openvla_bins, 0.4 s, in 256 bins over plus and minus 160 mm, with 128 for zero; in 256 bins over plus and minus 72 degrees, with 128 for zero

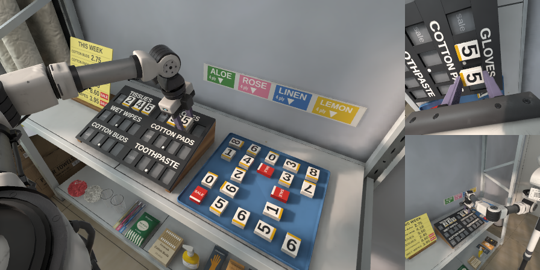R -57 -47 736, 17 61 78, 51 -73 46, 45. Base. Camera 567, 2 -75 -66

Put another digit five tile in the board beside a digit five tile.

130 131 136 128 129 128 90 128 128 128
